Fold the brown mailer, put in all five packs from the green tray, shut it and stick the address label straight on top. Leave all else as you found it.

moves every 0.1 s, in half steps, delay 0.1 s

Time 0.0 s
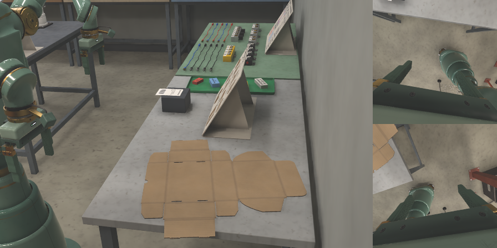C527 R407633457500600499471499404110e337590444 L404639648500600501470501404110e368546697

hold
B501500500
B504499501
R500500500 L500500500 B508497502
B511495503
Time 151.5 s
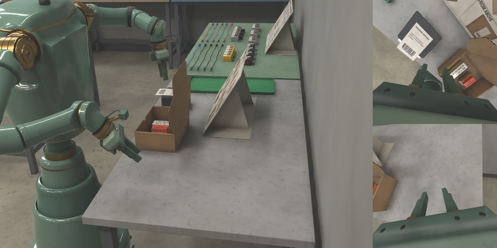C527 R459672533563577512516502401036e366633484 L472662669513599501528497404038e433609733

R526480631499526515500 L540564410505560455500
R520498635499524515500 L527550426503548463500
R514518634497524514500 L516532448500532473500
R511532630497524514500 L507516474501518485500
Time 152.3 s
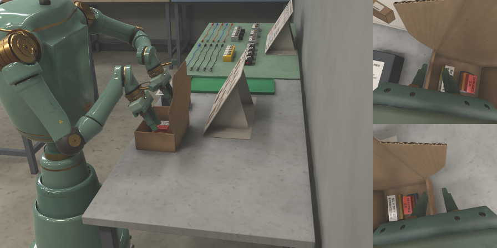C527 R469675586547588491482500402036e403661540 L482677647546588491478501402038e437626722

R500506509 L498498499
hold
hold
hold
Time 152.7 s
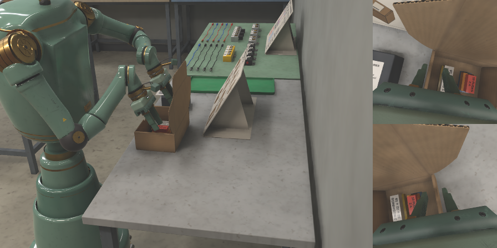C527 R469677590546588490479500402036e404661545 L481677647546588490478501402038e437626722

hold
hold
R499500497
hold
R498500499
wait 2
R496522500e499498484 L499522502
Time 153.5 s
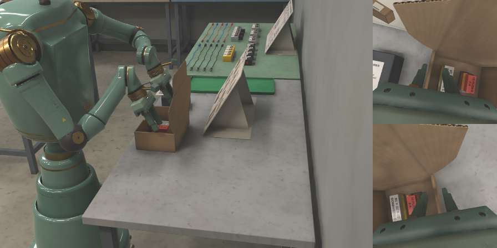C527 R469677590546588490479500402036e404661544 L481677647546588491478501402038e437626722

R492546498500502500500e496498473 L499546502500502500500
R497560496e497498471 L502562501
R504564497e500496473 L504564500498502499497
R505558498e502494479 L505560498
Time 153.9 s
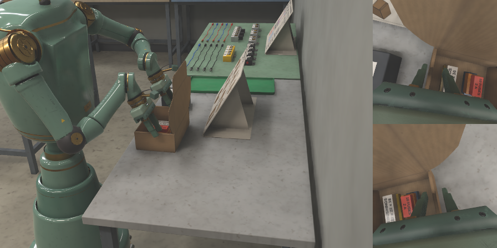C527 R468686590546588490478500402036e403661540 L482686648546588490478501403038e435629721

R505548498e501496485 L505548498500500500500
R503528499e502498492 L503528499
hold
hold
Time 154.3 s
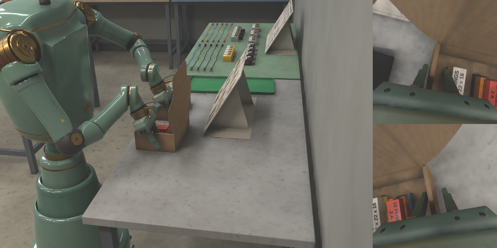C527 R470696589546588489478500402036e404660537 L483696647546588490477501403035e434633719

R500498500500500500464 L500498500500500500465
hold
hold
hold
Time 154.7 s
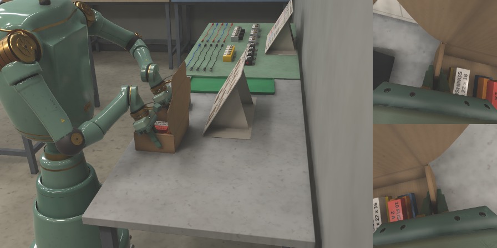C527 R470696589546588489478499402009e404660536 L483696648546588490477501403009e434633720

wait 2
R499500502 L499500497
R498498499 L499500497497500501500
R498492487 L497492489
R498484474 L495484475
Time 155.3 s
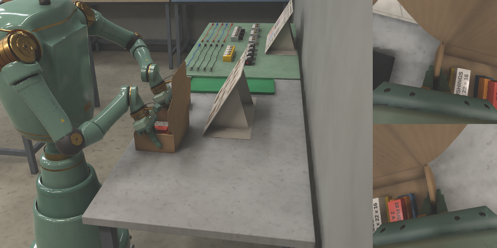C527 R470696589546588489478499402009e404660536 L483696648546588490477501403009e434633720

R497482458503498499500 L492482460498498499500
R496488446503496499500 L488488449497496501500
R497494442 L488494444
R498496443500498500500e487484443 L488498444497498501500
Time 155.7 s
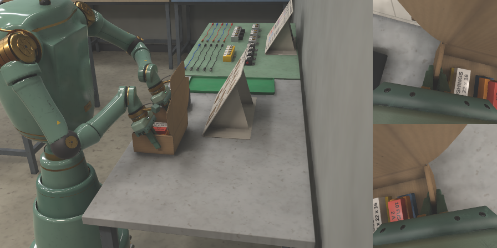C527 R469693580546588490480500402009e401659529 L482694640546588491479501402009e436637714

R497500444500498500500 L488502446497498501500
R496506446502498501500 L488504449497498501500
R497512453503498499500 L489510456
R498514465 L493514467497498501500
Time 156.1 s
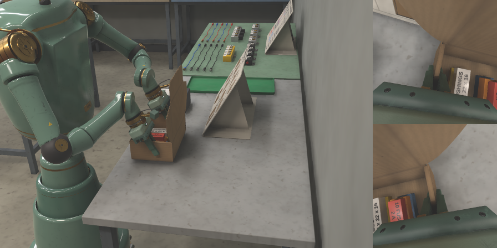C527 R469694568546588491482499402009e398656518 L480694628546588492482501402009e439642703

R499510481500500500500 L493510483497500501500
L497502496
hold
hold
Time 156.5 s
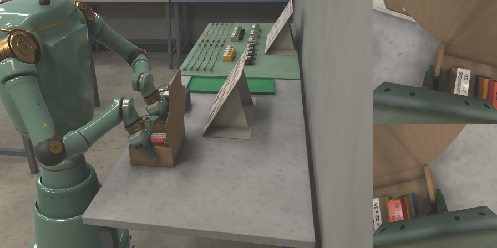C527 R468696564546588492483500401009e396655514 L479696624547588493483501402009e439645698

R500500500500500500527 L497500501497500501527
hold
hold
hold
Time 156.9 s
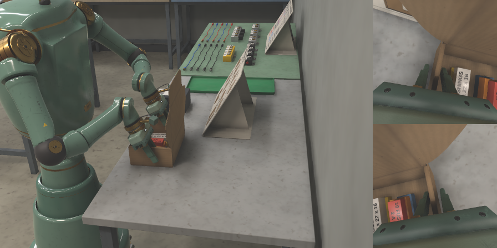C527 R468696564546588492483499401037e396655514 L479696624546588492483501402036e439645699

R496486500 L498486499e508492502
R493462501 L495464502e512486504
R485442490502500501500 L491440504502500501500
R475436474503502504500 L488418510501498503500
